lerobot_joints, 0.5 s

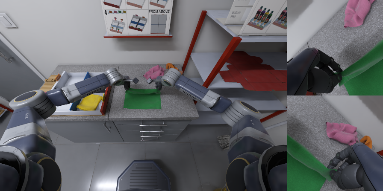R joints 32 64 -83 84 37 -67 47, 593 -106 86, 0 0 -100, 99 11 0, 0, tips 16 47 122, 26 55 125, 3 47 122, -10 43 56, -22 42 51. L joints 34 73 -93 83 44 -60 53, 599 116 85, 0 0 -100, -99 12 0, 0, tips 19 -47 122, 26 -58 127, 5 -44 120, -10 -43 56, -22 -42 51. Torso joints 651. Base. Head 0 52. Camera 110 0 635, 61 0 -79, 0 -100 0
{"right_j1.pos": 32.4, "right_j2.pos": 64.0, "right_j3.pos": -83.1, "right_j4.pos": 83.9, "right_j5.pos": 36.9, "right_j6.pos": -66.7, "right_j7.pos": 47.5, "right_grip.pos": 0, "right_thumb_x.pos": 16.4, "right_thumb_y.pos": 46.8, "right_thumb_z.pos": 121.5, "right_index_x.pos": 26.1, "right_index_y.pos": 54.8, "right_index_z.pos": 124.9, "right_middle_x.pos": 3.0, "right_middle_y.pos": 47.4, "right_middle_z.pos": 121.6, "right_ring_x.pos": -10.0, "right_ring_y.pos": 42.8, "right_ring_z.pos": 56.1, "right_little_x.pos": -21.6, "right_little_y.pos": 41.5, "right_little_z.pos": 51.3, "left_j1.pos": 33.7, "left_j2.pos": 73.1, "left_j3.pos": -93.3, "left_j4.pos": 83.0, "left_j5.pos": 44.4, "left_j6.pos": -59.6, "left_j7.pos": 52.8, "left_grip.pos": 0, "left_thumb_x.pos": 19.4, "left_thumb_y.pos": -46.9, "left_thumb_z.pos": 121.9, "left_index_x.pos": 25.8, "left_index_y.pos": -58.0, "left_index_z.pos": 126.7, "left_middle_x.pos": 5.0, "left_middle_y.pos": -44.3, "left_middle_z.pos": 119.9, "left_ring_x.pos": -10.5, "left_ring_y.pos": -42.6, "left_ring_z.pos": 56.1, "left_little_x.pos": -21.7, "left_little_y.pos": -41.6, "left_little_z.pos": 51.2, "t1.pos": 650.6, "forward.pos": 0.0, "left.pos": 0.0, "turn_left.pos": 0.0, "pan.pos": 0.0, "tilt.pos": 52.0}

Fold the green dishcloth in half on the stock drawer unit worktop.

{"right_j1.pos": 36.9, "right_j2.pos": 58.2, "right_j3.pos": -87.9, "right_j4.pos": 89.9, "right_j5.pos": 30.6, "right_j6.pos": -66.9, "right_j7.pos": 51.0, "right_grip.pos": 0, "right_thumb_x.pos": 19.7, "right_thumb_y.pos": 73.7, "right_thumb_z.pos": 105.7, "right_index_x.pos": 20.1, "right_index_y.pos": 37.9, "right_index_z.pos": 116.7, "right_middle_x.pos": 5.4, "right_middle_y.pos": 39.1, "right_middle_z.pos": 116.5, "right_ring_x.pos": -10.1, "right_ring_y.pos": 43.0, "right_ring_z.pos": 55.9, "right_little_x.pos": -20.8, "right_little_y.pos": 41.3, "right_little_z.pos": 51.4, "left_j1.pos": 38.1, "left_j2.pos": 68.1, "left_j3.pos": -97.6, "left_j4.pos": 89.2, "left_j5.pos": 37.3, "left_j6.pos": -59.7, "left_j7.pos": 57.2, "left_grip.pos": 0, "left_thumb_x.pos": 20.3, "left_thumb_y.pos": -74.3, "left_thumb_z.pos": 105.7, "left_index_x.pos": 19.1, "left_index_y.pos": -34.9, "left_index_z.pos": 116.5, "left_middle_x.pos": 4.6, "left_middle_y.pos": -38.5, "left_middle_z.pos": 116.0, "left_ring_x.pos": -10.7, "left_ring_y.pos": -42.9, "left_ring_z.pos": 55.7, "left_little_x.pos": -21.2, "left_little_y.pos": -41.6, "left_little_z.pos": 51.2, "t1.pos": 650.3, "forward.pos": 0.1, "left.pos": 0.0, "turn_left.pos": 0.0, "pan.pos": -0.1, "tilt.pos": 52.0}
